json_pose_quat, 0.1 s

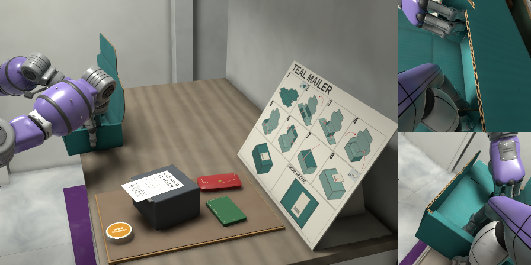R 517 -111 29, 1 -6 -100, -12 99 -6, 19, tips 16 30 123, 21 63 125, 4 64 124, -13 63 121. L 536 83 29, 52 35 -78, -55 83 0, 0, tips 13 -39 124, 21 -50 126, 3 -51 124, -12 -51 120. Base. Camera 452 -1327 633, 27 86 -44, 95 -30 0
{"right": {"position": [0.517, -0.111, 0.029], "rotation": [0.002, -0.060, 0.998, -0.032], "gripper": 0.019, "thumb": [0.016, 0.030, 0.123], "index": [0.021, 0.063, 0.125], "middle": [0.004, 0.064, 0.124], "ring": [-0.013, 0.063, 0.121]}, "left": {"position": [0.536, 0.083, 0.029], "rotation": [0.314, -0.273, 0.904, 0.097], "gripper": 0.000, "thumb": [0.013, -0.039, 0.124], "index": [0.021, -0.050, 0.126], "middle": [0.003, -0.051, 0.124], "ring": [-0.012, -0.051, 0.120]}, "base": [0.000, 0.000, 0.000]}

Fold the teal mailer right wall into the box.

{"right": {"position": [0.518, -0.113, 0.028], "rotation": [0.002, -0.061, 0.998, -0.032], "gripper": 0.002, "thumb": [0.017, 0.052, 0.116], "index": [0.020, 0.049, 0.121], "middle": [0.004, 0.059, 0.123], "ring": [-0.013, 0.061, 0.121]}, "left": {"position": [0.536, 0.083, 0.026], "rotation": [0.310, -0.273, 0.906, 0.095], "thumb": [0.023, -0.075, 0.104], "index": [0.018, -0.024, 0.113], "middle": [0.005, -0.043, 0.120], "ring": [-0.011, -0.046, 0.117]}}
